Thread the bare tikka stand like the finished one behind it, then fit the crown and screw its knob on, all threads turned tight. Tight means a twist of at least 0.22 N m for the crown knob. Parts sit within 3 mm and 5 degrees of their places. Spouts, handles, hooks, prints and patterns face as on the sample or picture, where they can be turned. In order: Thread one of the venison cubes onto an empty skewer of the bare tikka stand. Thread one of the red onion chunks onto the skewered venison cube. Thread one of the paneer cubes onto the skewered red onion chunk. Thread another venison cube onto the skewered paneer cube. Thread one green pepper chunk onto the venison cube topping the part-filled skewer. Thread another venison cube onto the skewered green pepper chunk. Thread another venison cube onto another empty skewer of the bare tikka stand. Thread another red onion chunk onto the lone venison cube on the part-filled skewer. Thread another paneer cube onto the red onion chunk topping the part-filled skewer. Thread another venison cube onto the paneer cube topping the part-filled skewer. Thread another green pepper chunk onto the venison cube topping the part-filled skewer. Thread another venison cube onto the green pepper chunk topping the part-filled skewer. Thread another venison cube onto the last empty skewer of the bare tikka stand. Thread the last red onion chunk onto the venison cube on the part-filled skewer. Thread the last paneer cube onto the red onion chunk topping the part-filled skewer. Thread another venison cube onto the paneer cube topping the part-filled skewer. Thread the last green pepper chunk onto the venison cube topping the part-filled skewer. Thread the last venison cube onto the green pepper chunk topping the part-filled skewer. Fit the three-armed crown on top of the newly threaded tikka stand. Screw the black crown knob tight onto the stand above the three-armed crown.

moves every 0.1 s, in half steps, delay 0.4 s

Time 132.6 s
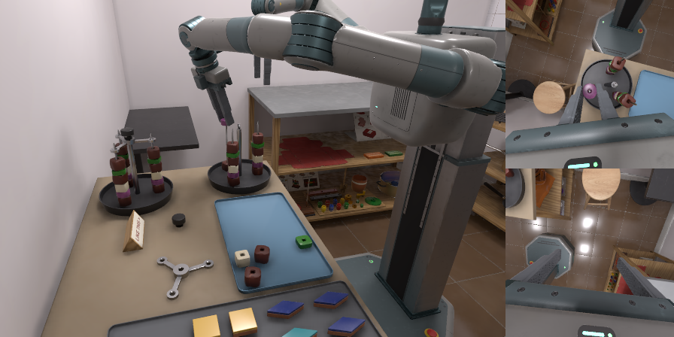C526 R507566581500600500475500597128e565494643 L479582490526595520562500421029e528517422

L503598499
L503572499
L503542499
hold
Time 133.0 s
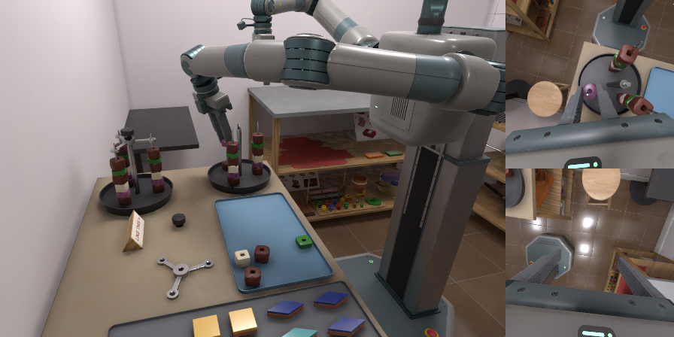C526 R507566581500600500475500597128e565494643 L479600490526594520562500421029e526527422

hold
L503510499
hold
hold
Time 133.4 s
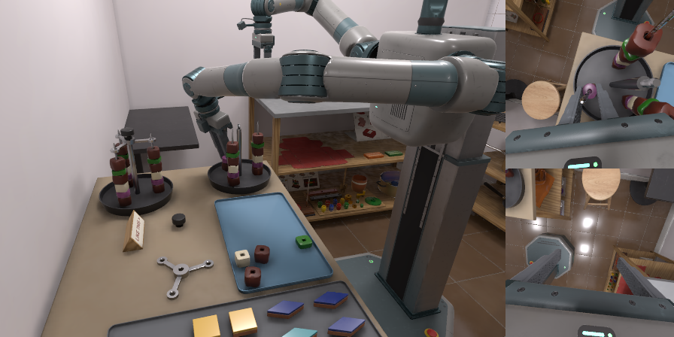C526 R507566581500600500475500597128e565494643 L479611490526594520562500421029e526532422

L503504499
L503498499500500500513
hold
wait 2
L503490497
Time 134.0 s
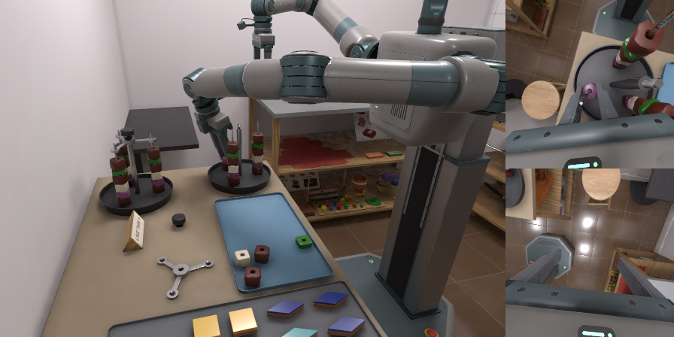C526 R507566581500600500475500597128e565494642 L479611490526594520562500421031e526532422

L496470492
L488446485
L475414475
L466392463500504500495
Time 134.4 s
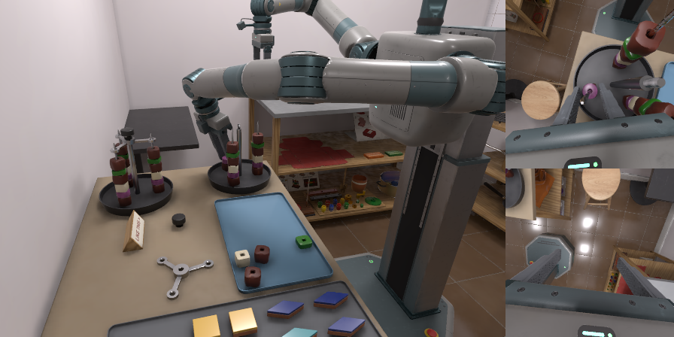C526 R507566581500600500475500597128e565494643 L479611490526594520562500421042e526532422

L463386439500506500500
L467394417500510500500
L476418389500512500500
L486444371500514500500
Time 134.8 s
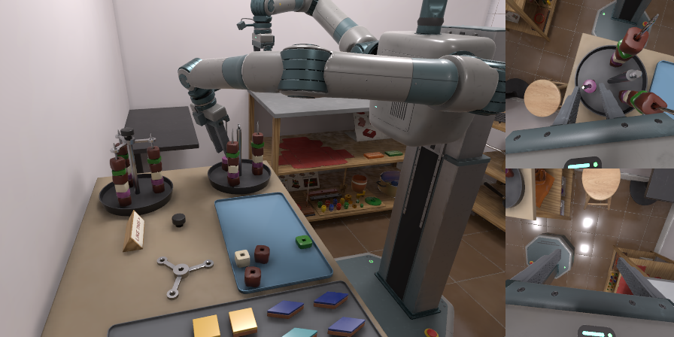C526 R507566581500600500475500597128e565494643 L475599487526594520561500421040e526526422

L499470358500514500500e518484434
L511490354500514500500
L522506353500514500500
L527518355500514500500
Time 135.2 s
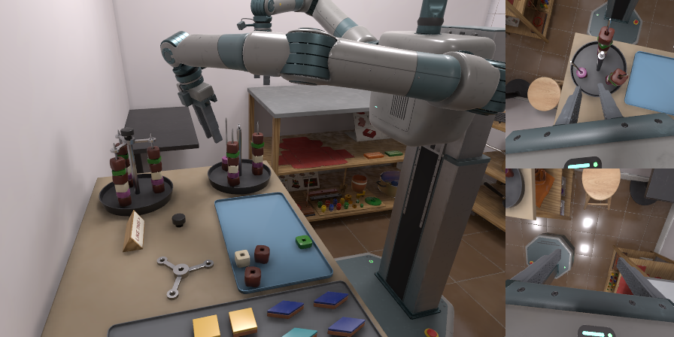C526 R507566581500600500475500597128e565494643 L470585471527594519557500417037e528520419

L533528357500514500500
L537534358500514500500
L542540362500516500500e539518410
L545544365498516499500e541516417
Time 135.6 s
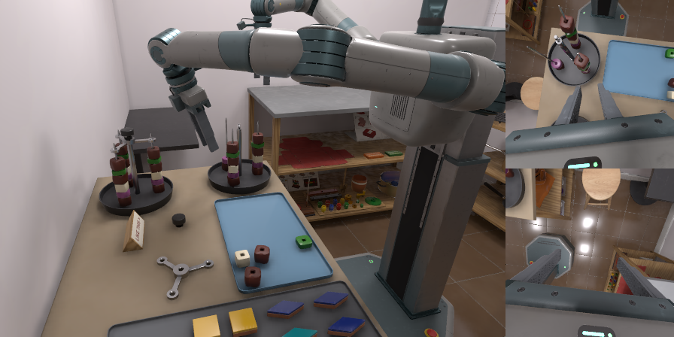C526 R507566581500600500475500597128e566494643 L472585448528594517550500413037e532519403

L549548367498516499500
L550552369498514499500
L552554370500514500500
L553558372500514500500
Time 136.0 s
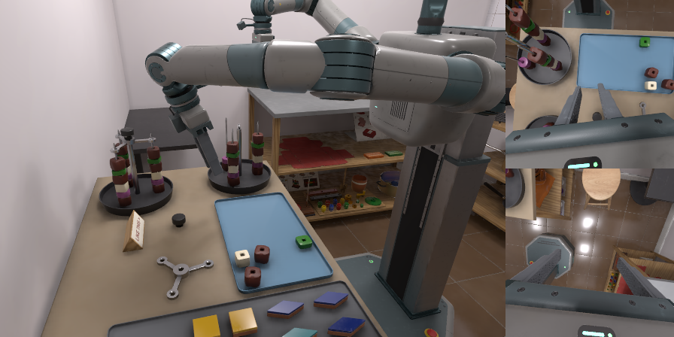C526 R507566580500600500475500597128e566494643 L477591425529594514542501409037e538522387

L557562376500512500500
L557564382500512500500e549532436
L550560401e542524449
L541552423e529526463
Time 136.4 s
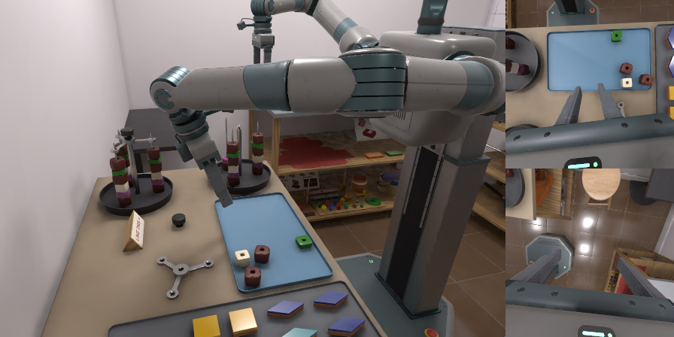C526 R507566581500600500475500597128e566494643 L485600404531595512535500406037e546526373

L526536454e517516480
Le507514492
hold
hold
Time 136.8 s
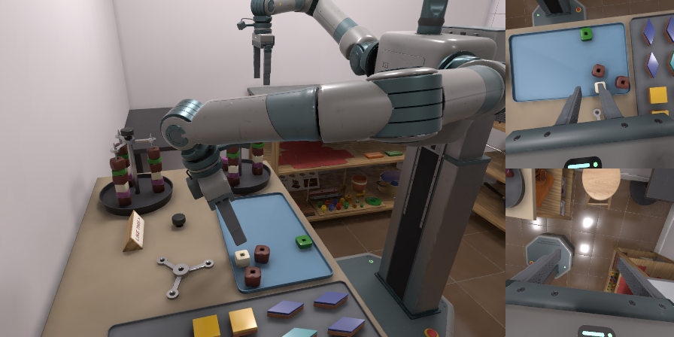C526 R507566580500600500475500597128e566494643 L493610386531594510530501405037e554530363

hold
L503498499
L503500499
L503504499
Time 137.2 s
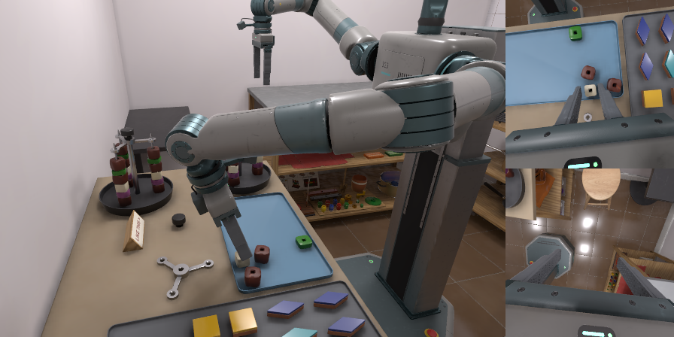C526 R507566580500600500475500597128e566494643 L494613384531595510530500405037e556532361

L503510499
L503512499
L503514499
L503512499
L503512499
L502512501
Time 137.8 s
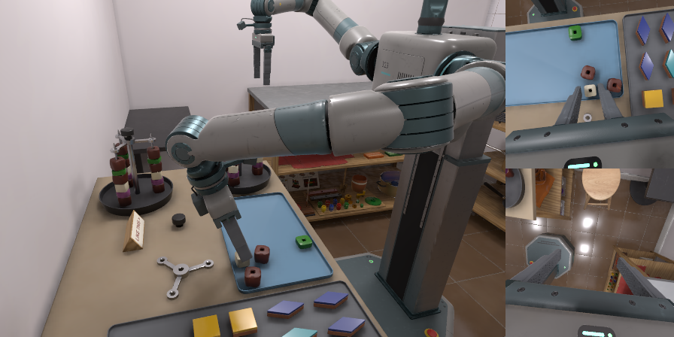C526 R507566580500600500475500597128e566494643 L494614383531594510530500405037e556532361

L502512501
L502512501
L503510499
hold
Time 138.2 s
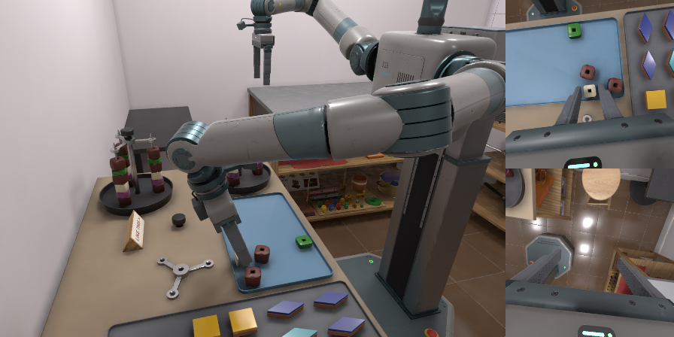C526 R507566580500600500475500597128e566494643 L494616383531594510530500405037e555534361

hold
hold
L503500499500502500486
hold
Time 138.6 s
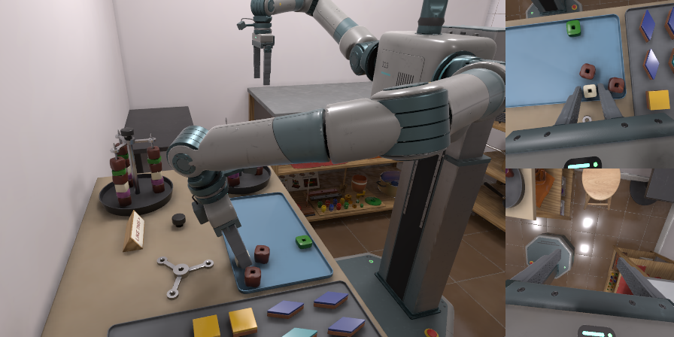C526 R507566580500600500475500597128e566494643 L494618383531594510530500404037e555535361

hold
hold
hold
hold
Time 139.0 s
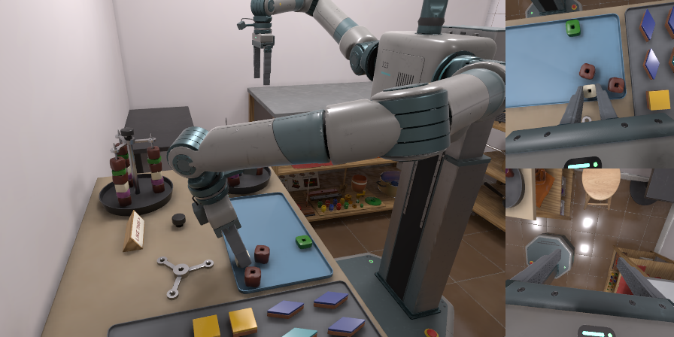C526 R507566580500600500475500597128e566494643 L494618383531594510529500404026e555535361

L502476501
L503452505
L497426533499498502500
L495416566500496500500e487452521
L490414594500492500500
L487416609500490500500
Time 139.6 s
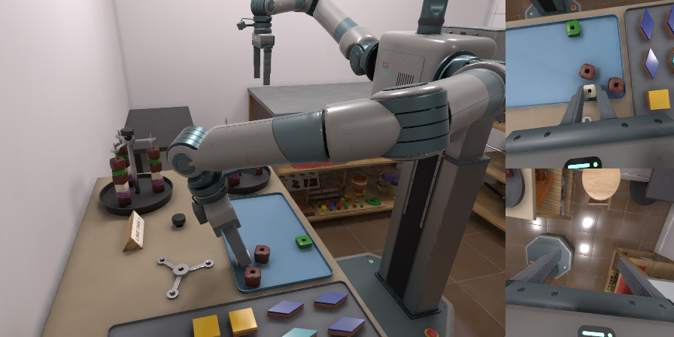C526 R507566580500600500475500597128e565494643 L494616384531594510529500404026e555534361

L485420613500488500500
L485420615500488500500
L483420614501486498500
L483420614501486498500e463460561
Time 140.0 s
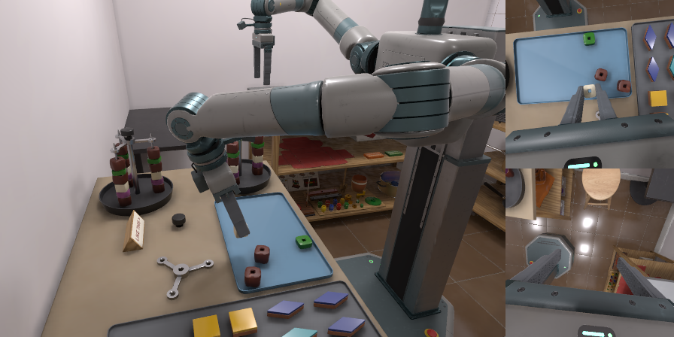C526 R507566581500600500475500597128e566494643 L493602396531595510532500405026e553526365

L482422616502486501500e461458565
L480422616502486501500e464456568
L480424618502486501500
L480426618502484501500
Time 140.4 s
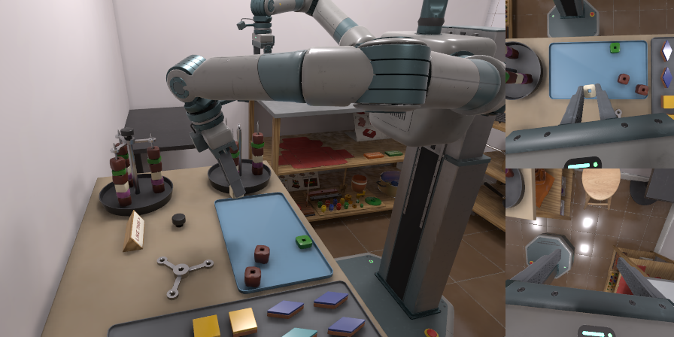C526 R507566580500600500475500597128e566494643 L490590415530595512539499408026e547519373

L479432619500484500500
L480438622500486500500
L481448626500486500500
L481456631502486501500e464478600
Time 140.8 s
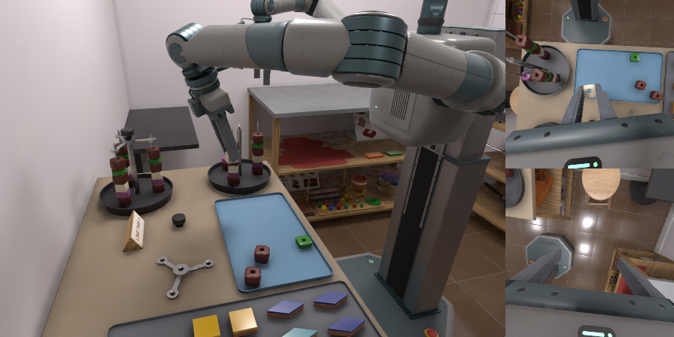C526 R507566581500600500475500597128e566494643 L486577435529595515546500411026e542512384

L483468633502486501500
L484482636502486501500
L488498637500486500500
L489508633500488500500
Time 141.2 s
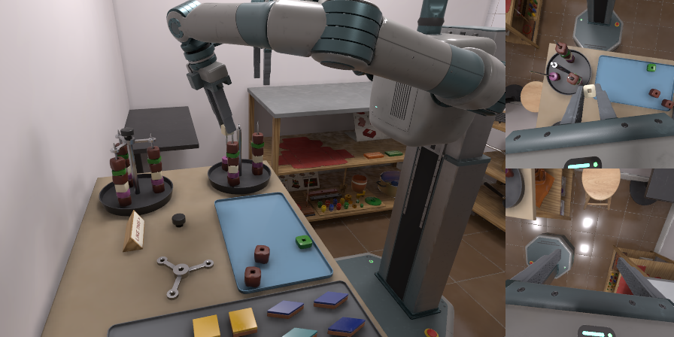C526 R507566581500600500475500597128e566494643 L482568455528595517554499416026e536508399

L495516614
L497520590501496503500
L501516555
hold
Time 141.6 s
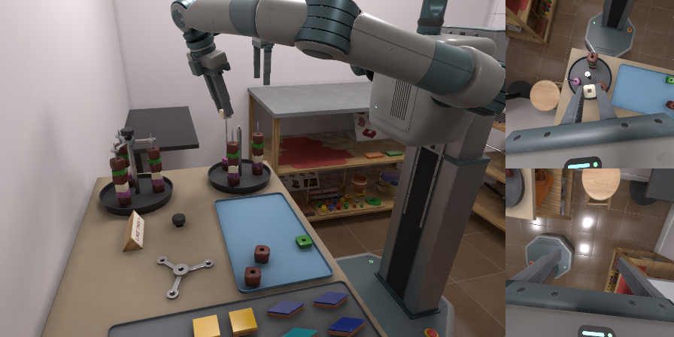C526 R507566581500600500475500597128e566494643 L480567478527594519560499420026e531507416

hold
hold
hold
hold
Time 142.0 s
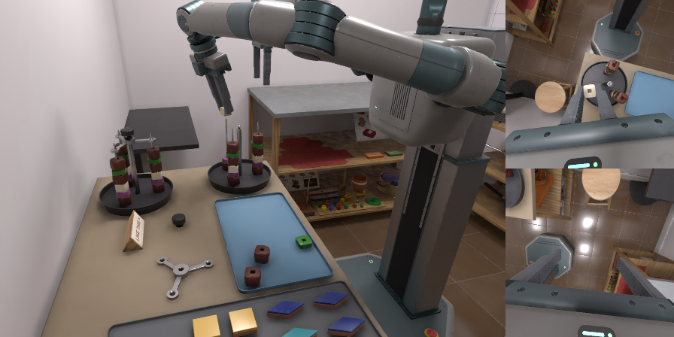C526 R507566581500600500475500597128e565494642 L479570490526595520561500421026e530509424

L503500499
L503506497
L503516497e496508505
L503530497e495514503
L503552499e494524500
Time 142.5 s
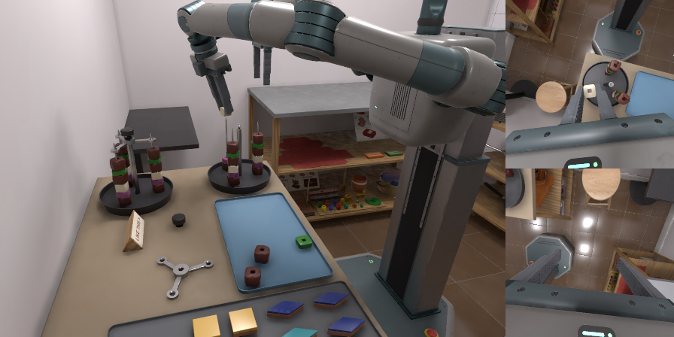C526 R507566581500600500475500597128e566494643 L479570490525595520561500421026e529509424

L504574499
L503600499
L503622497
L503634497
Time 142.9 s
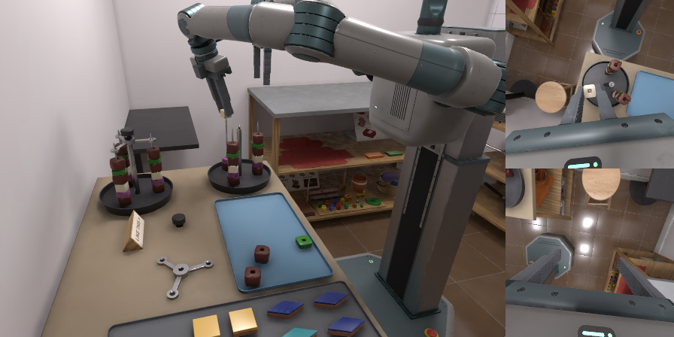C526 R507566581500600500475500597128e565494643 L479573490525595520561500421026e529510423

L503634497
L503608499
L503576497
L503542499
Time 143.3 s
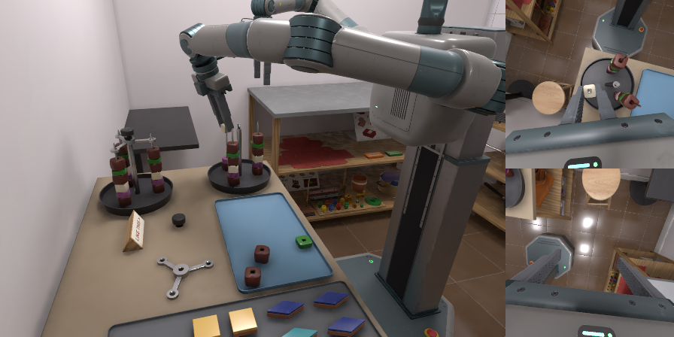C526 R507566581500600500475500597128e565494643 L479588490526595520561500421025e527520422

hold
hold
hold
hold
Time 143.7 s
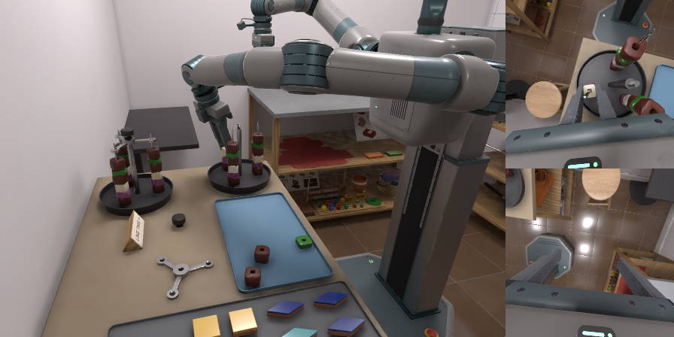C526 R507566581500600500475500597128e565494643 L479604490526594520561500421025e526528421

L503502497
L503498497500500500510
hold
hold
hold
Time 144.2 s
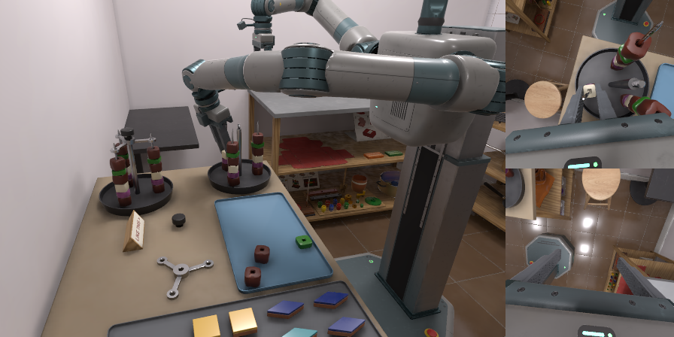C526 R507566581500600500475500597128e565494643 L479605490526595520561500421026e526528421

L503490499
L496472494
L485450487e501474515
L467428468500498500500
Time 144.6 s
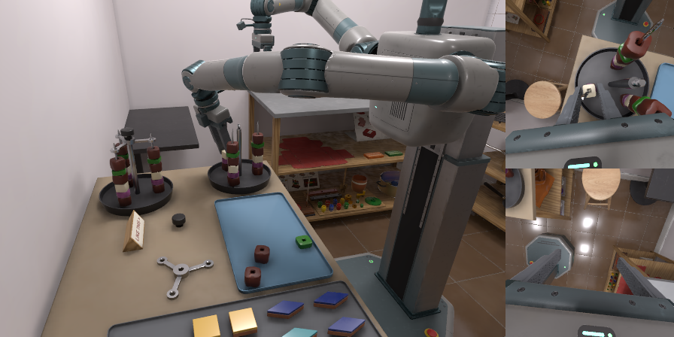C526 R507566581500600500475500597128e565494643 L479605490526594520561500421036e526528421

L451420444500494500505
L445426414500486500500
L452442391500480500500
L471460372500476500500
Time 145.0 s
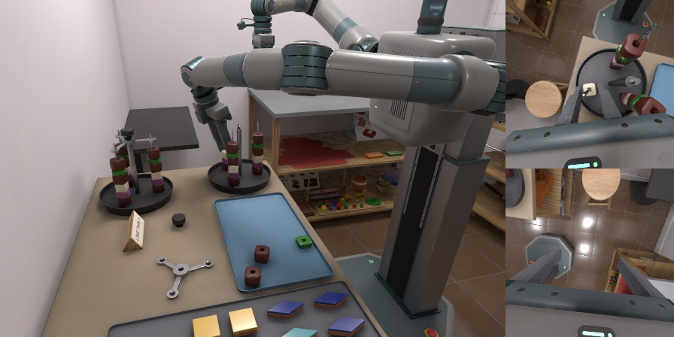C526 R507566581500600500475500597128e565494643 L477601489526595520561500421036e526524422

L491474364500474500500
L512486358500472500500
L527498362500470500500e545486372
L539506363500470500500e555486369
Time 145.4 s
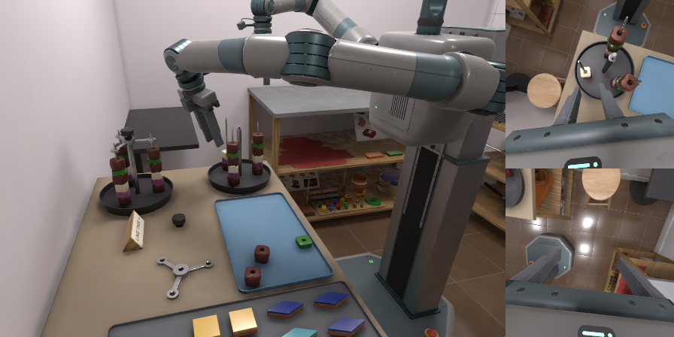C526 R507566581500600500475500597128e565494643 L468590475524594522567500426041e528521417

L549514367500470500500
L557520369500470500500
L560526372500470500500
L565528376500470500500
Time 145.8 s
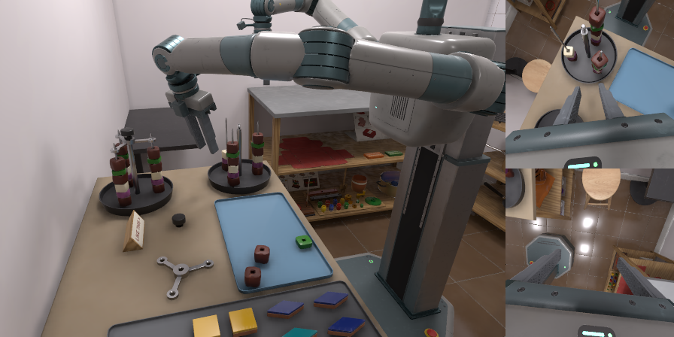C526 R507566580500600500475500597128e566494643 L469588453520594526578500438041e535518396

L567532377500470500500e583508391
L570536380501470498500e584510400
L571540382501470498500e589516405
L572546385501472498500e591520412
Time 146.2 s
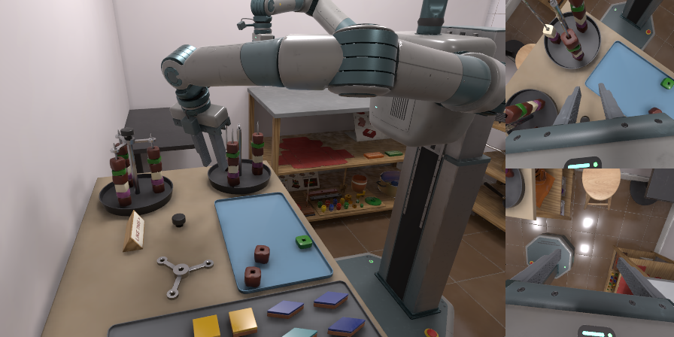C526 R507566581500600500475500597128e566494643 L478591431515595529588501452041e547518374

L574550386500472500500
L573554389500474500500
L572558393498476499500
L563558412498484499500
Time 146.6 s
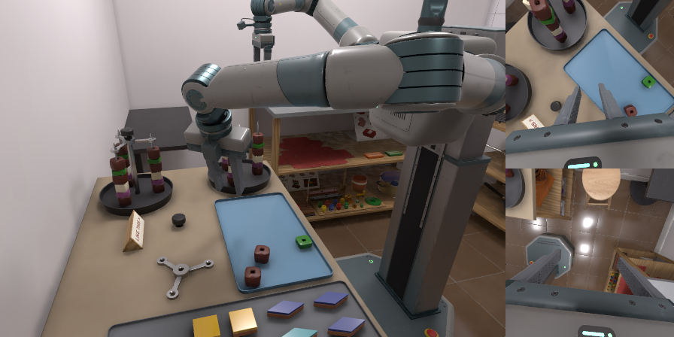C526 R507566581500600500475500597128e566494643 L488597412510594531595500468041e562520357

L548552432498490499500
L530536461
L515518482
hold
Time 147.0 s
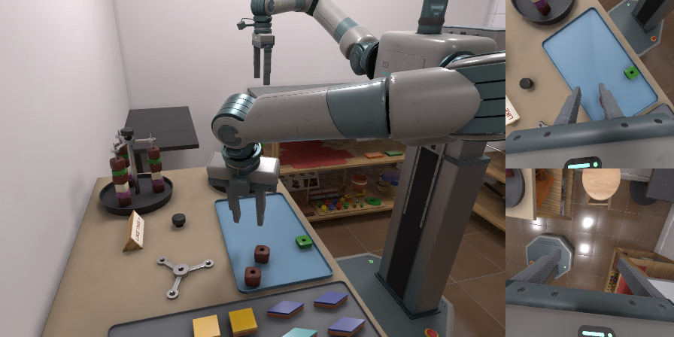C526 R507566580500600500475500597128e565494643 L500607394505594532598500482041e577525345

L504498499500500500500
L502498501
hold
L502500501
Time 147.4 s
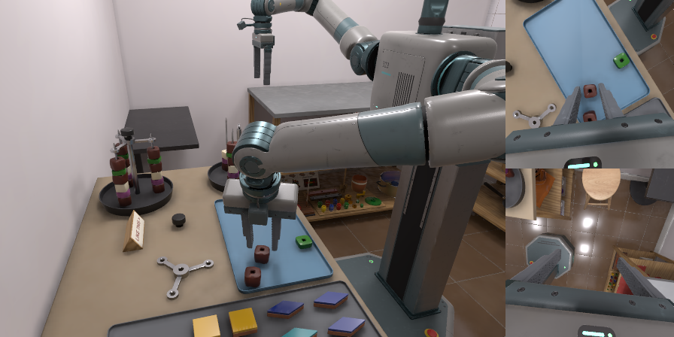C526 R507566580500600500475500597128e565494643 L504613387505595532599500485041e581527343

L502504501
L502508501e492502504
L503512499e492502504
L503512499
L503512499
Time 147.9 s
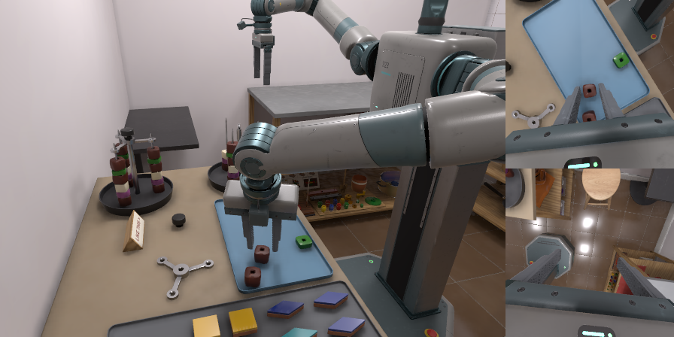C526 R507566580500600500475500597128e565494643 L504613387505595532599500485041e581527342

L502514501
L502514501
L502514501
L502512501
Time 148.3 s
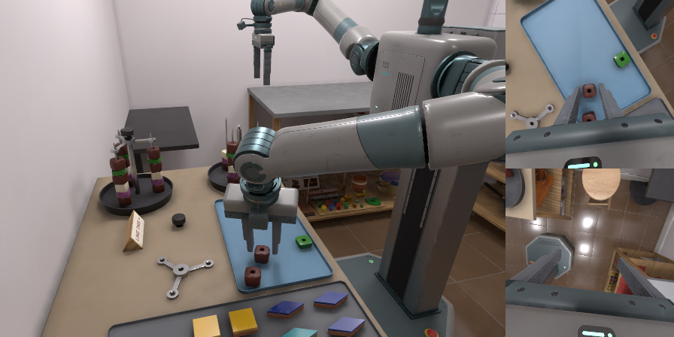C526 R507566580500600500475500597128e565494643 L504615387505595532599500485041e580528343

L502510501
hold
hold
hold
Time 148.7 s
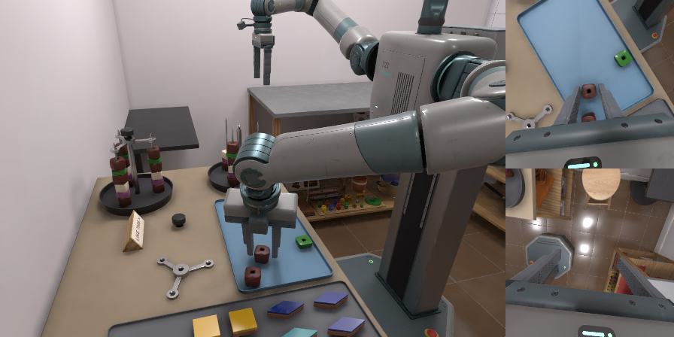C526 R507566580500600500475500597128e565494643 L504617387505595532599500485041e580529343

L503498499500500500486
hold
hold
hold
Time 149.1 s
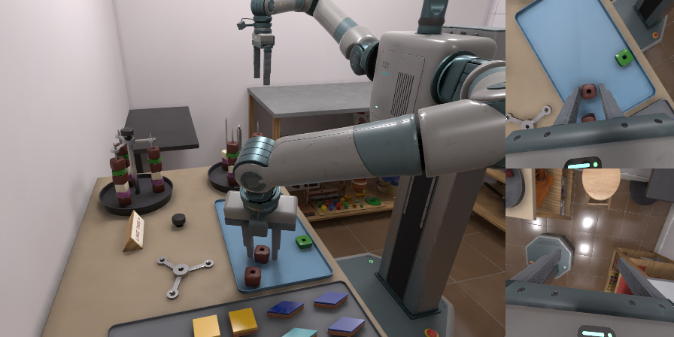C526 R507566580500600500475500597128e565494643 L504618387505595532599500485041e580529343

L502500501
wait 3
L502474501
L502450507
L496424532500502500500
L491416564500504500500e474456521
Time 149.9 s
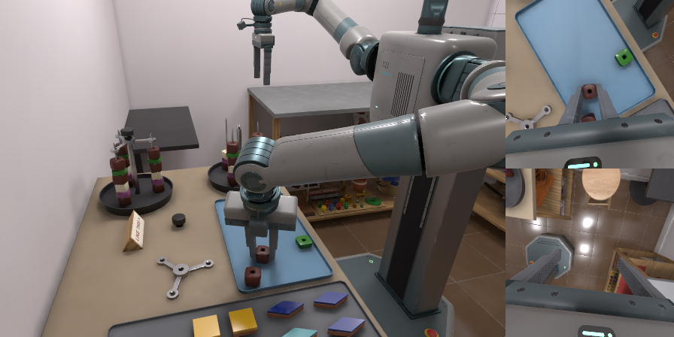C526 R507566580500600500475500597128e565494643 L504618387505595532599500485029e580529343

L483414594500510500500e455454533
L479416607500514500500e446450543
L477416613500518500500e439454549
L479418613500518500500e437452555
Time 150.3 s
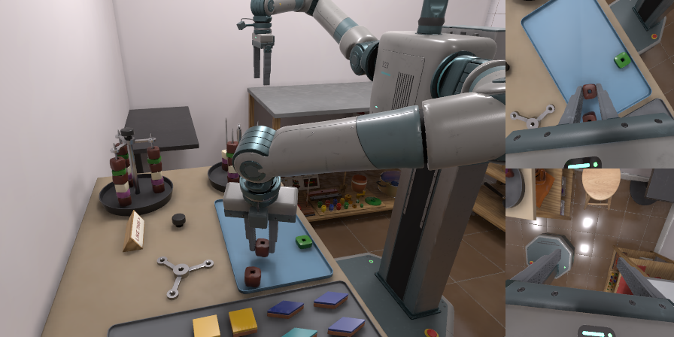C526 R507566580500600500475500597128e565494643 L504611389505595532599500485029e579525344

L480418611502518501500
L480416611502520501500
L478416611502520501500
L477418613500520500500
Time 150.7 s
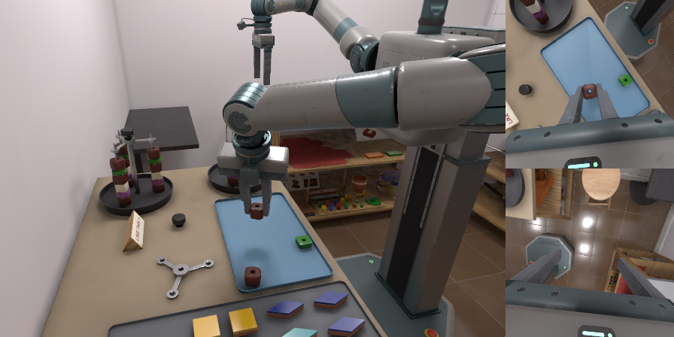C526 R507566580500600500475500597128e565494643 L500597406507595531597500477029e571517351

L474422614500518500500e435458581
L474426616500518500500e435460588
L473432618500520500500e435464594
L473438619502520501500e433472600
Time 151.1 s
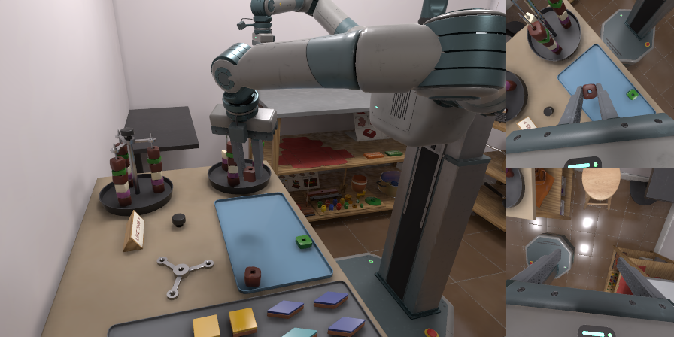C526 R507566580500600500475500597128e565494643 L497584425511595531594500467029e561510361

L469450625502520501500e432480608
L466462626502518501500e432488614
L465474630502518501500e435496619
L464486631500518500500
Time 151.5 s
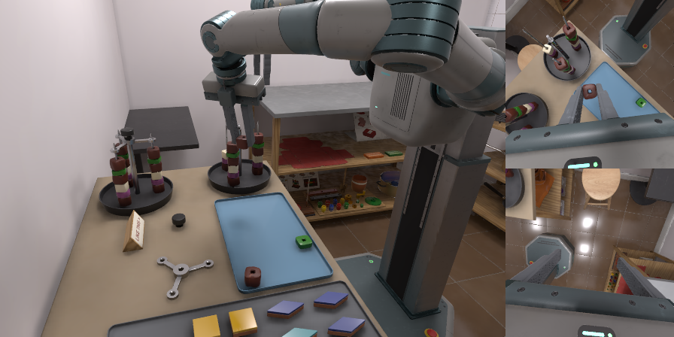C526 R507566581500600500475500597128e565494643 L492572444514595529590500457029e550503376

L464500631500518500500
L466510628500516500500
L471518611
L478522585501506503500
